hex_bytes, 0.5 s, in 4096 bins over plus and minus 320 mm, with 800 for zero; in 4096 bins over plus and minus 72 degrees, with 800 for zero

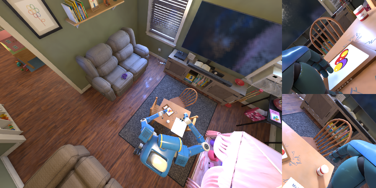R 705 1468 342, 0 100 0, 52 0 86, 96, tips 15 -12 123, 21 106 124, 4 106 125. L 507 1738 513, 31 93 21, -77 37 -52, 44, tips 15 -17 125, 21 -76 126, 4 -76 125. Base. Camera 2292, 2 89 46, 100 -3 0

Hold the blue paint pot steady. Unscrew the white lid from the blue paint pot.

82F7DF82F804800A0727380084A8078007AF8078007B380081780D7A57FB8837AD4B97FF85D80080179D80080079F7FF800800800
